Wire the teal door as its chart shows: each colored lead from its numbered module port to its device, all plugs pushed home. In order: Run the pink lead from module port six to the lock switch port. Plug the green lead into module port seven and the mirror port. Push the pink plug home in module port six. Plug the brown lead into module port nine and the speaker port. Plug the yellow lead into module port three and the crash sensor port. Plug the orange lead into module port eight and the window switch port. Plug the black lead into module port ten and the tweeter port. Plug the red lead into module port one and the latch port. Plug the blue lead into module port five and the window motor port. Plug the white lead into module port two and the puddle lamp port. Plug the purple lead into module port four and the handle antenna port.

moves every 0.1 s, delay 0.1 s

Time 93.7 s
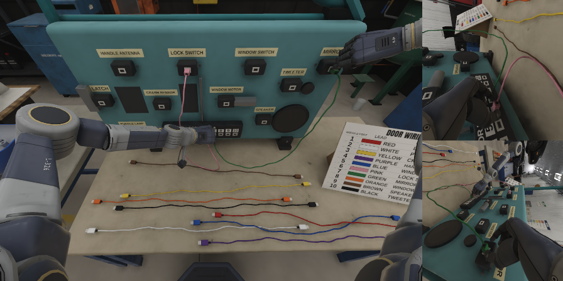C549 R604562379494573569401502490011t515529624i515566626m506543574r490541566l479539559e608560289 L495645378499571570400500498010t515471624i515435626m506457574r490460566l478461559e418562305 E500548

L499500500
Lt500497501i500502500
Lt500496501
Lt500496500
Lt500494500
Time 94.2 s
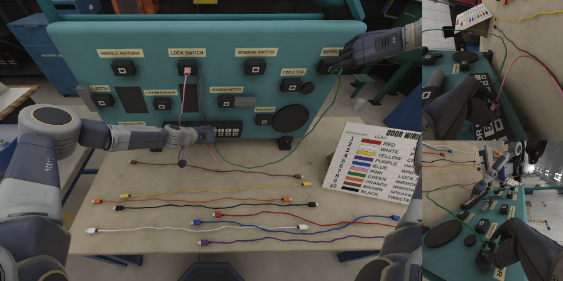C549 R604562379494573569401502490011t515529624i515566626m506543574r490541566l479539559e608560289 L496645378499571571400500498006t515468625i515436626m506457574r490460566l478461559e418563305 E500548

Lt500494500
Lt501497499i501505499
Lt501493497i502512497m500500498r500499498l501500499
Lt501487495i503519494m500500497r500500497l501500497
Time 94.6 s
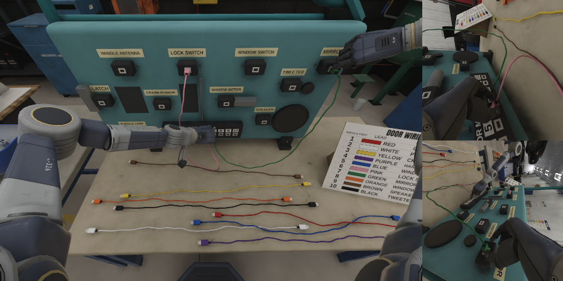C549 R604562379494573569401502490011t515529624i515566626m506543574r490541566l479539559e608560289 L495645378499571571400500498004t515465625i515437626m506457574r490460566l478461559e418563305 E500548

Lt502483494i503519493m500500497r500500497
Lt502482494m500500497r500500497l501500497
Li503517494m500500497r500500497
Lm500500497r500500497l500500498
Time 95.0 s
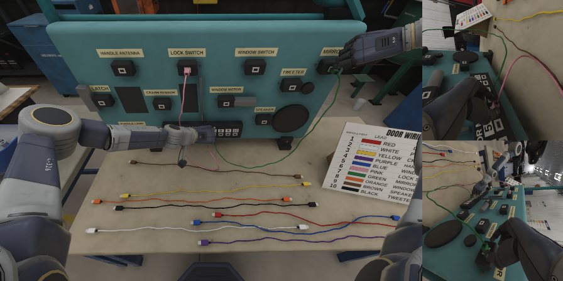C549 R604562379494573569401502490011t515529624i515566626m506543574r490541566l479539559e608560289 L495645378499571571400500498003t515466625i515439625m506456570r490460562l479461556e418563305 E500548

Lm500500497r500500497l500500498
hold
Lm500500497r500499497l500499498
hold
Lm500500497l500499498
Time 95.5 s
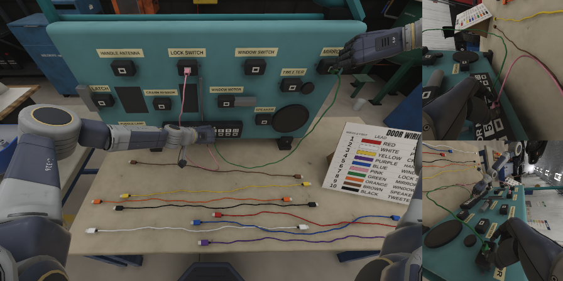C549 R604562379494573569401502490011t515529624i515566626m506543574r490541566l479539559e608560289 L495645378499571571400500498003t515466625i516439625m507456565r490460557l479459552e418563305 E500548

L500499498m500499498r499499499
L500498498
hold
L499499498m500499499r500498499l500499499
hold
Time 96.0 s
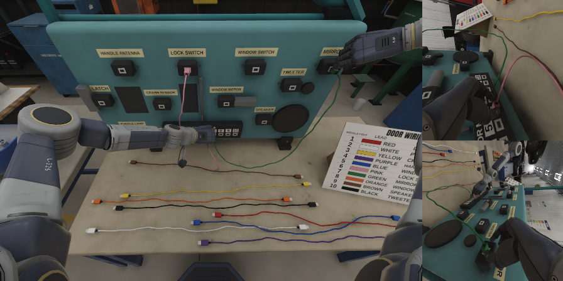C549 R604562379494573569401502490011t515529624i515566626m506543574r490541566l479539559e608560289 L496645378499571571400500498003t515466625i516439625m507455563r490459557l478459551e418562305 E500548

hold
L498499499499502500500
L498498500498503500500t503474489i504525490l500500501
L497498504499502500500t504469486i505529487
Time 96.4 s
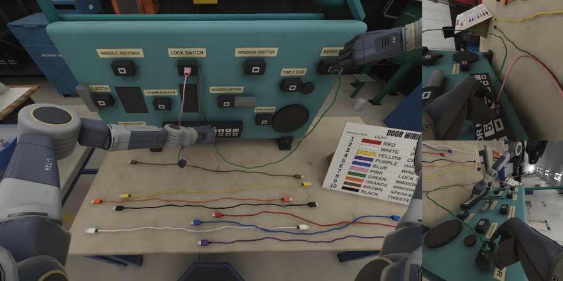C549 R604562379494573569401502490011t515529624i515566626m506543574r490541566l479539559e608560289 L495645378500572570400500500004t515466625i516439626m507455563r490457556l478458550e419560305 E500548

L497499507t504469486i505530486
L497500507i504530485
L496500508l501500500
L495500509
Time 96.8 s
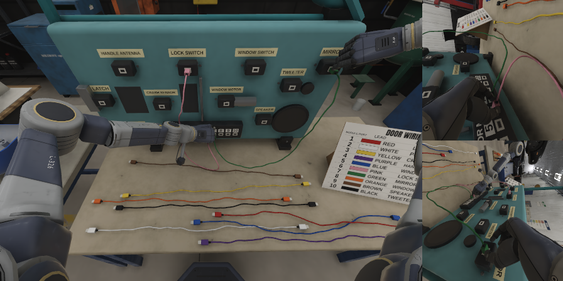C549 R604562379494572569401502490011t515529624i515566626m506543574r490541566l479539559e608560290 L496645379502572569400500502002t517465624i515439626m507455562r490457556l478458551e421560307 E500548

L495500509
L494500509501499502500
L494500509501499503500
L494500509501499501500
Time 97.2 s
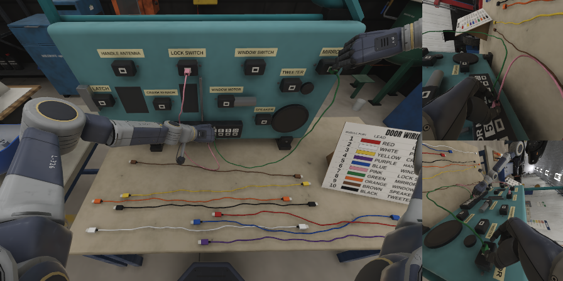C549 R604562379494572569401502490011t515529624i515566626m506543574r490541566l479539559e608560290 L496645380501573568400499503002t518464624i515439626m507455562r490457556l478458551e423558308 E500548

L494500509501498499500t500470486
L495499509
hold
L495499508502499500500
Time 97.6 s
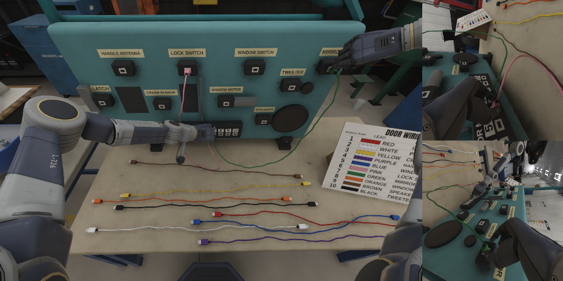C549 R604562379494572569401502490011t515529624i515566626m506543574r490541566l479539559e608560290 L496645380501573568400500502002t518464624i515439625m507455562r490457556l478458551e422559308 E500548

hold
hold
Lt499471486i506531485
hold
L496499504501499503500
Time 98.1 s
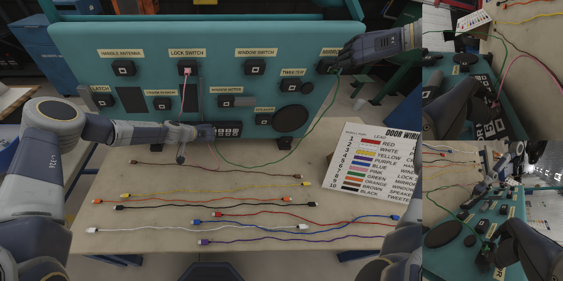C549 R604562379494572569401502490011t515529624i515566626m506543574r490541566l479539559e608560290 L496645380502573569400500503002t518464624i516439626m507455563r490457556l478458551e422559307 E500548

L495498501501500506500
L495498503500500505500
L495499505
L495499507
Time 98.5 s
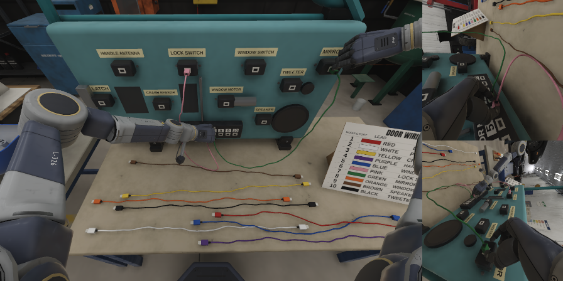C549 R604562379494573569401502490011t515529624i515566626m506543574r490541566l479539559e608560289 L495645379498573568400495504002t517464624i516439626m507455562r490457556l478458551e425555308 E500548

L494499508
L494499509501499502500
L495499510502499504500
L495500510502499505500t499471487
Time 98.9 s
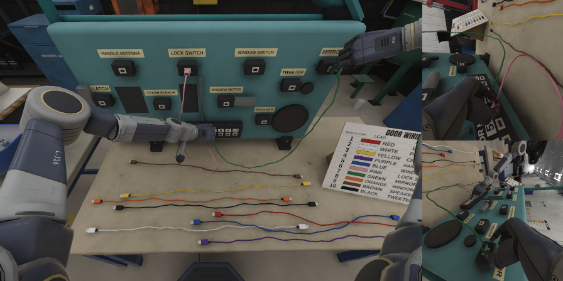C549 R604562379494572569401502490011t515529624i515566626m506543574r490541566l479539559e608560290 L495645380498574568400493504002t517464624i516439626m507455563r490457556l478458551e427553309 E500548

hold
L493499509501498500500
L491499509501498496500
L492499509502499494500
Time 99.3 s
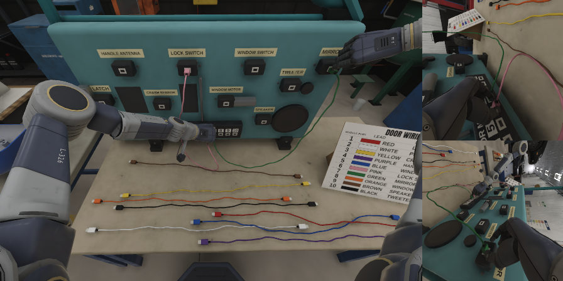C549 R604562379494572569401502490011t515529624i515566626m506543574r490541566l479539559e607560290 L495645380497574567400492504002t517464624i516439626m507455562r490457556l478458551e426554309 E500548

L493498509502499494500
L494499509502498499500
L496500507501499504500
L497499506502499505500
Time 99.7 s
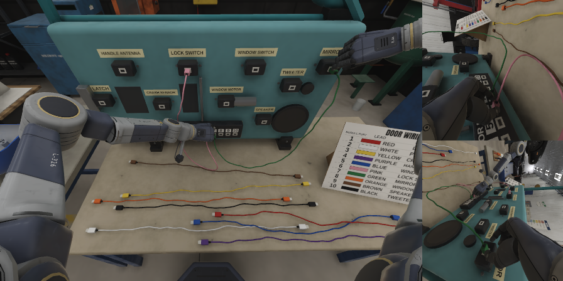C549 R604562379494573569401502490011t515529624i515566626m506543574r490541566l479539559e608560290 L495645380501573568400497504002t516464624i516439626m507455562r490457556l478458551e425556308 E500548

L496498506
hold
L495499506501499500500
hold
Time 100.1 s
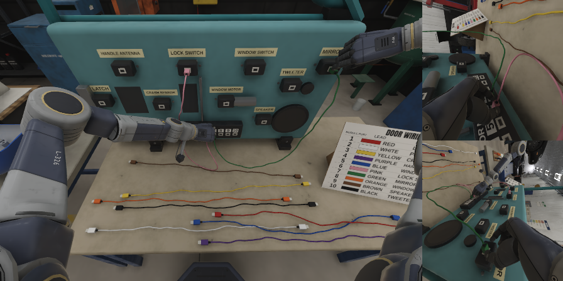C549 R604562379494573569401502490011t515529624i515566626m506543574r490541566l479539559e608560290 L495645380499573568400495504002t516465624i516439626m507455562r490457556l478458551e425555308 E500548

hold
hold
L496498503
L497498499
L498498498
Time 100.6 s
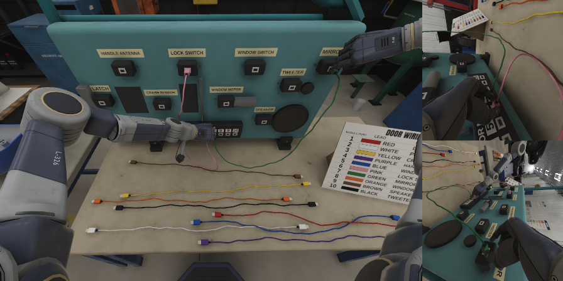C549 R604562379494573569401502490011t515529624i515566626m506543574r490541566l479539559e608560289 L495645380499573568400495504002t515465624i516439626m507455562r490457556l478458551e425555308 E500548

L499498497
L499498496
hold
hold
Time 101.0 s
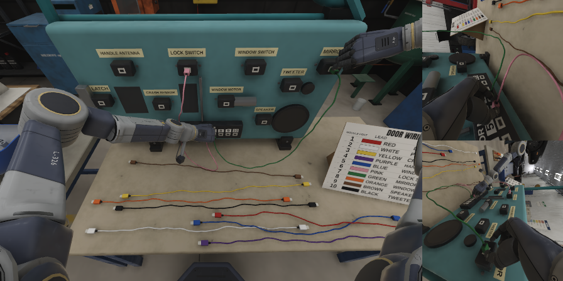C549 R604562378494573569401502490011t515529624i515566626m506543574r490541566l479539559e608560289 L495645379498573569400494503003t514465624i516439626m507455562r490457556l478458551e424555307 E500548

L499498499
L499498500t501477491i504524490
L499499500t500492498i501509498
L499499500t500501500i499499500
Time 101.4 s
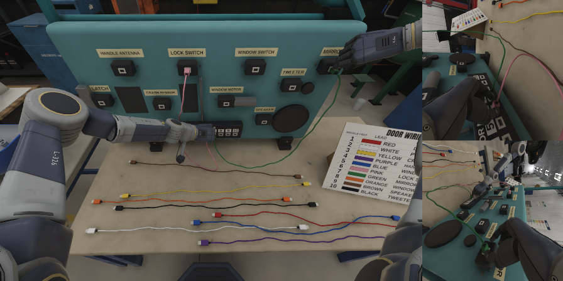C549 R604562378494573569401502490011t515529624i515566626m506543574r490541566l479539559e608560289 L495644380498573569400495503003t515465624i518439626m507455562r490457556l478458551e424555307 E500548

L499500500t499502500i498498500
Lt499503499i499497499
L499498499
L499496496i499497500
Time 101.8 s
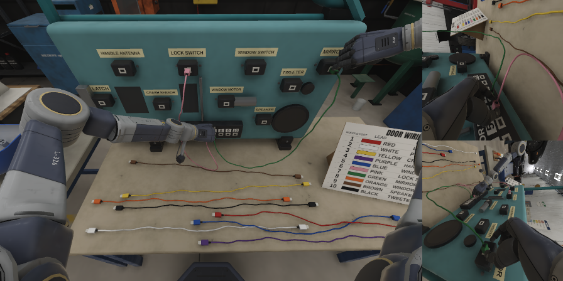C549 R604562379494573569401502490011t515529624i515566626m506543574r490541566l479539559e608560289 L495644380498573569400494503008t515468624i516436625m507455562r490457556l478458551e425555307 E500548

R499499495 L500492487t500501500
R499498490500501500500t500498501i500501500 L500489476t500501500m500500501r500500501l500500501
R498497479500502500500 L499488464t500501501i500501500m500501505r500502504l501502503
R498497468500503500500t500498500 L499488454i500502500m500502507r500501503l500501503
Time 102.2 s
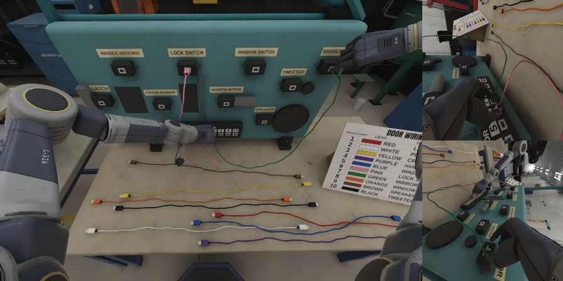C549 R604562374495573568400502491013t515527625i515567626m506543574r490541566l479539559e610564286 L495640370498572569400494503010t514470624i515434626m507455564r490458558l478459552e419552304 E500548

R498499461501505500500e517528474 L500489448m500503506r500502506l500502505
R498501459501508500500 L500490447t501500500m500502504l500501503e481497489
R497506457500511500500 L500491447500498500500m500501503r500500504l500500503
R497510455500513500500 L499491448500495500500t501504500i500497500r500500502l501500502
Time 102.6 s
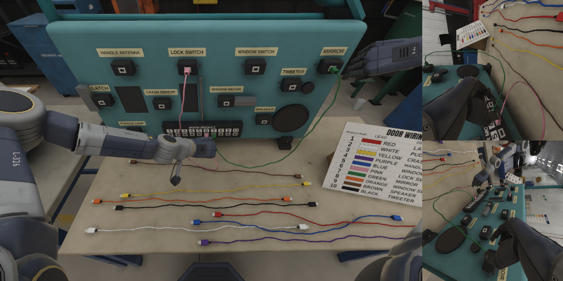C549 R604562357504572569400502504014t515526624i515567626m506543574r490541566l479539559e617577273 L496635348497572569400494502008t515470624i515436626m507458571r490460563l478460557e409550300 E500548

R496516454500514500500 L499491450500490500500t500504500m500499502r500500502
R495522455500516501500e500538462 L498493454500486500500
R495528459500517501500 L496495460500483500500t500501500m499499502r500500501l500500501
R495533463500516500500 L493496467501481500500r500500501
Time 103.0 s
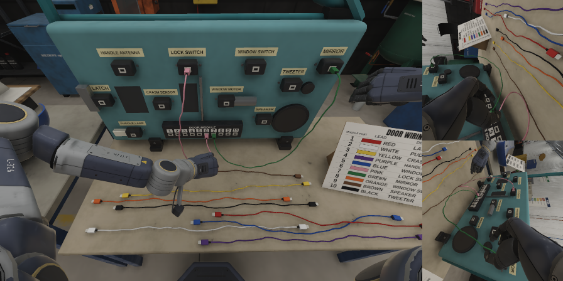C549 R603572339520571567404502528014t515526624i515567626m506543574r490541566l479539559e617595257 L494632329484572567402495483014t515474624i515433626m507457573r490460565l479461559e407558299 E500548

R494537468499516500500 L490498474501481500500e514524508
R494540473499517500500 L486500479501481500500e515520508
R494543478500517500500 L481502484501481501500e510523504
R494546482500516500500 L476504487501481501500e506523500
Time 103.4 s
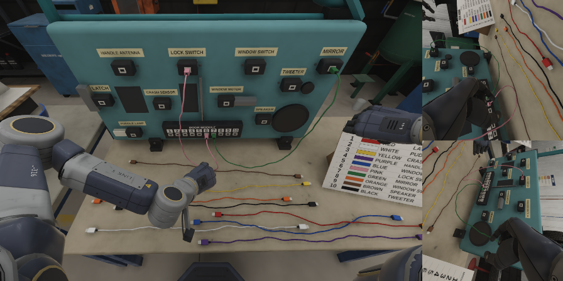C549 R602590326537571560414502551014t515526624i515567626m506543574r490541566l479539559e606613243 L488632319466572561410496456014t515474624i515433626m506457574r490460566l478461559e411569301 E500548

R494547486500516500500 L471506491501481500500e499519496
R494549490500517500500 L466508496501481500500e493515492
R494550495500517500500 L460510500501480500500e485510489
R494549499500517499500 L455512503501481500500e479504485
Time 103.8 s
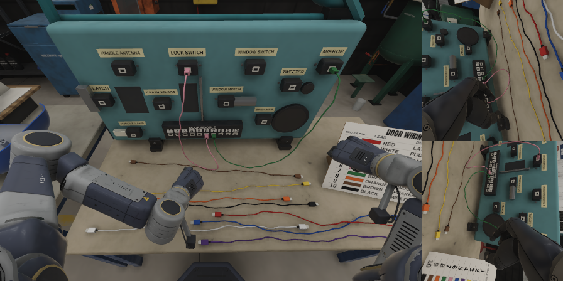C549 R600612322550571549430501571014t515526624i515567626m506543574r490541566l479539559e579631235 L473635316451571550427497432014t515474624i515433626m506457574r490460566l478461559e408575298 E500548

R495547502500516499500 L452513506501482500500
R496545505500515500500 L451514510501483500500
R497543507500515500500 L451515512500484500500
R497540510500514499500 L452515515500485500500e478491479
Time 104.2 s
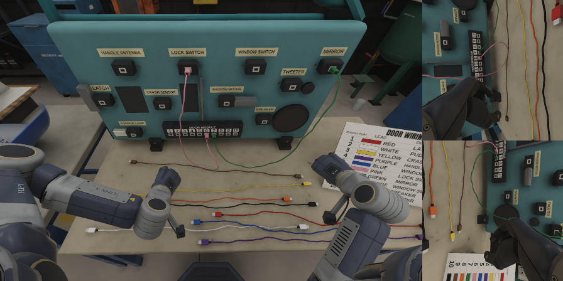C549 R600631324560571536448501586014t515526624i515567626m506543574r490541566l479539559e548635233 L452642320440571536446497416014t515474624i515433626m506457574r490460566l478461559e396575288 E500548

R497537512500513500500 L453515518501485500500
R498534513500512500500 L455514522501486500500
R500531515500512500500e490498500 L457515524500487500500
R499528517501512500500e500500501 L459515528501487500500
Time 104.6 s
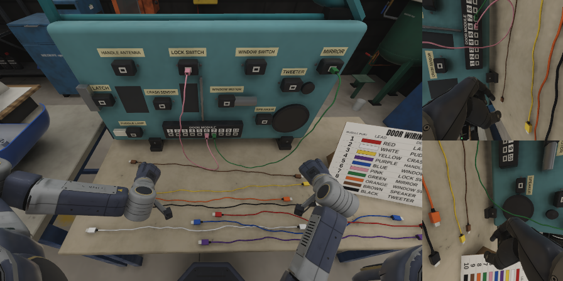C549 R599646330566571524465501594014t515526624i515567626m506543574r490541566l479539559e538633233 L431649329433571523466498406014t515474624i515433626m506457574r490460566l478461559e389572280 E500548

R500526518501511499500e518503499 L462516532501487500500
R500524519500511500500e538506498 L465516535501488500500
R501521520500511500500e558505501 L470515539501488500500
R503519518500511500500e571500506 L475514542501488500500
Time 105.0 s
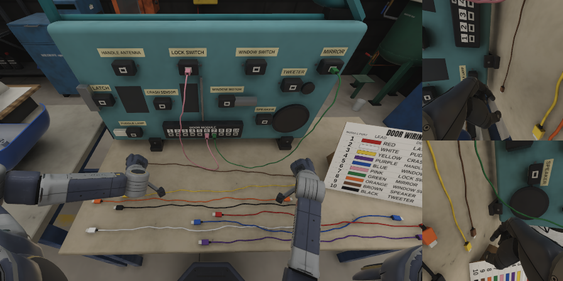C549 R599656338570571512482501598014t515526624i515567626m506543574r490541566l479539559e553635233 L415656344430571510485499401014t515474624i515433626m506457574r490460566l478461559e390575280 E500548

R502516519501510500500e567494516 L481514546501489500500
R504512519501510500500 L485513546501491500500
R501508516501507501500 L490510538501493500500e522510519
R500504511501505501500 L494507526501495500500e518506515
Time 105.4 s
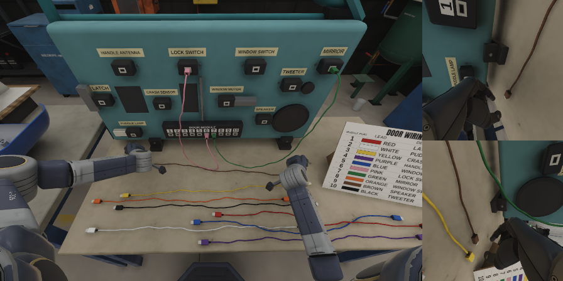C549 R599662345571570503495501600014t515526624i515567626m506543574r490541566l479539559e575632241 L407662362429571500500499400014t515474624i515433626m506457574r490460566l478461559e398580288 E500548

R500502504 L498503512
R500500500 L500500503
L501498499500500499500
hold
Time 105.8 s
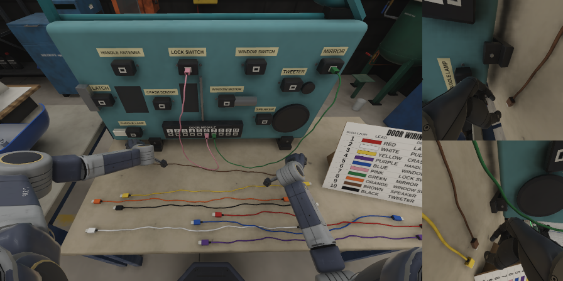C549 R599663347571571502498500600014t515526624i515567626m506543574r490541566l479539559e577631243 L407663366430571498502499400014t515474624i515433626m506457574r490460566l478461559e401580290 E500548

hold
L500500499
hold
R501499499 L500500499
R502499499 L501500500
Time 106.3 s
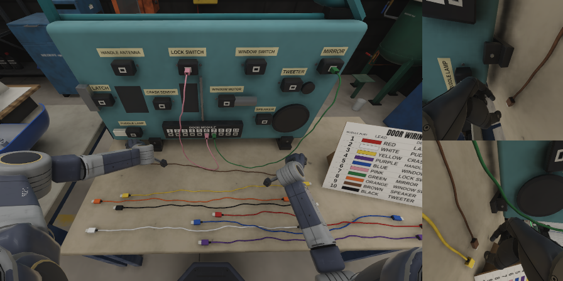C549 R599663347571571502497500600014t515526624i515567626m506543574r490541566l479539559e577631243 L407663365430571498502499400014t515474624i515433626m506457574r490460566l478461559e401580290 E500548

hold
hold
hold
R499506499500504500500 L501505498501503501500
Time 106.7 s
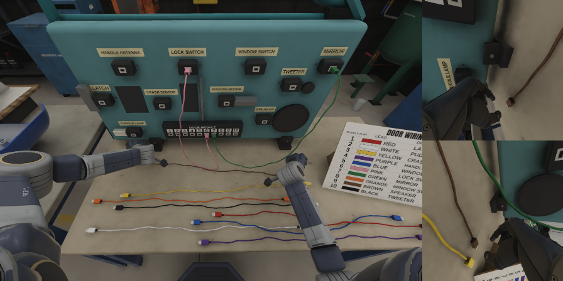C549 R600663347571571502497500600014t515526624i515567626m506543574r490541566l479539559e577631243 L407663366430571498502499400014t515474624i515433626m506457574r490460566l478461559e401581290 E500548

R498513500501508500500 L502512498501505501500
R497518501501509500500 L502519498500506500500
R498520500500507500500 L502521499500505500500
R499517499 L501517498
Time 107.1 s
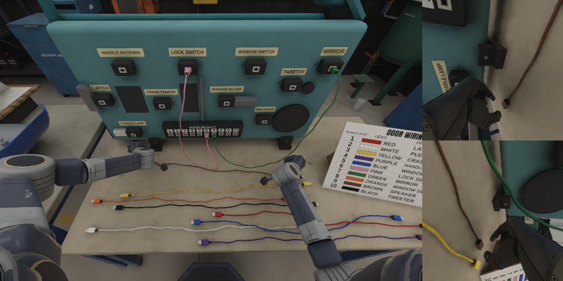C549 R599669347570571495508500600014t515526624i515567626m506543574r490541566l479539559e577631247 L408669366429571503495500400014t515474624i515433626m506457574r490460566l478461559e402585289 E500548

R500511499500501500500 L501511499
R500506499 L500505499
hold
hold
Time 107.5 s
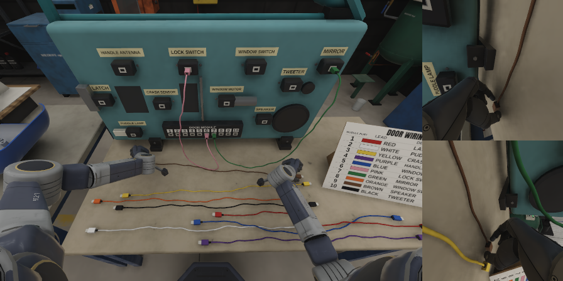C549 R599674347570571493510500599014t515526624i515567626m506543574r490541566l479539559e577631248 L408674366429571504494500400014t515474624i515433626m506457574r490460566l478461559e403587289 E500548

Rt500504500i500495500 Lt500495500i500505500
Rt500505500i500494500 Li500506500
R500500499t500505500i501493500 L500500499t500495500i500507500
Rt500504500i501493500 Lt500495500i501507500
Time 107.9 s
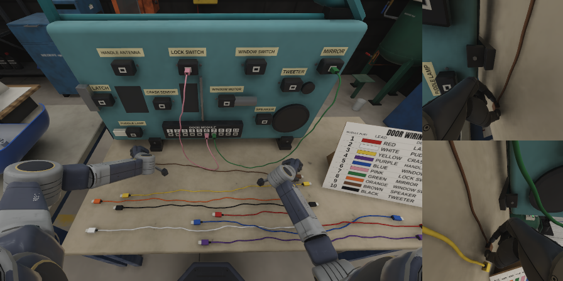C549 R599673347570571493510500600007t515530624i515561626m506543574r490541566l479539559e577631248 L408674366429571504494500400007t515469624i515438626m506457574r490460566l478461559e403587289 E500548

Rt500504500 Li501507500
Rt500504499i501494498 Lt501497499i501506498
Rt501510497i502488496m500500498r500500498l500500498 Lt501490496i502512495m500500498r500500498l500500498
Rt502516494i503483493m500500497r500500497 Lt502483494i503517493m500500497r500500497
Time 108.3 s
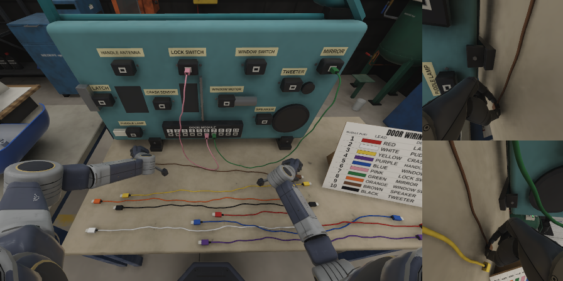C549 R599674347570571493510500600005t515531625i516559626m506543573r490541566l479539559e577631248 L408674366429571504494500400005t515469625i516441626m506457574r490460566l478461559e403587289 E500548

Rt502517494m500500497r500500497l501500497 Lt502482494r500500497l501500497
Rt502518494i503482493m500500497r500500497 Lt502482494i502516494m500500497r500500497
Rm500500497r500500497l501501498 Lm500500497r500500497l501499498
Rm500500497r500500497l500500498 Lm500500497r500500497l501499498
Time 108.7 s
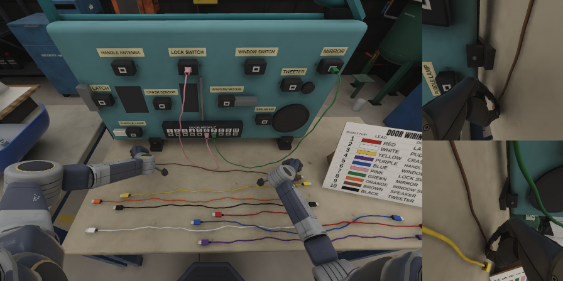C549 R599673347570571493510500600004t515532624i517558626m506543569r490540562l479540556e577631248 L408674366429571504494500400004t515468624i516442626m506457570r490460561l479460556e403587289 E500548

Rm500500497r500500497l500500498 Lm500500497r500500497l500500498
Lm500500497l500500498
Rm500500497r500501497l500501498 Lm500500497r500499497l500500498
R500499499 L500498499
R499495499 L501494499m500500497l500499498
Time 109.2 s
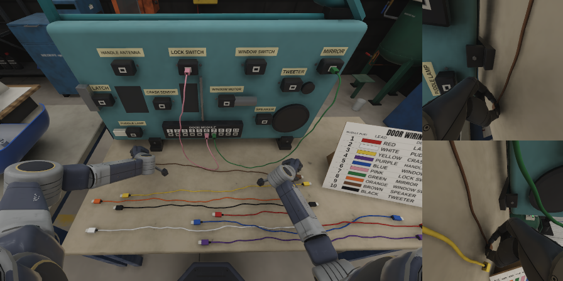C549 R599673347570571493510500600004t515532624i517558626m507544565r490541558l478541552e577631248 L408674365429571504494500400004t515468624i516442626m506456565r490459557l479460552e403587289 E500548

R499490497m500501498r500501499l500501499 L502489496e497492501
R499485491 L502485485m500499498r499499499e490488496
R499484483 L502483472e483488489
R499485475t503518494r499501499l500500499 L501485458e479489484
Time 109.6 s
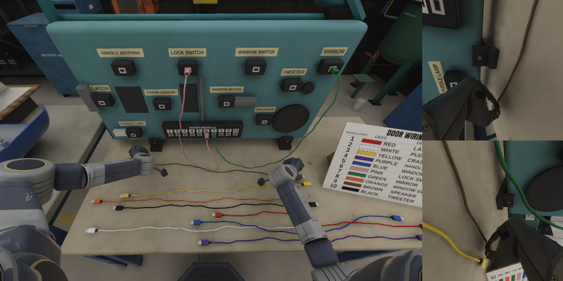C549 R598669343570571493510500600005t515532624i517558626m507545563r490542557l478542551e574632243 L409669359429571505494500400004t515468624i516441626m506455563r490458556l478459551e398583286 E500548

R499488471 L501488449
R499489469 L501490445e477502470
R499489470 L501490446e478507465
R500489470 L501490446e481503468
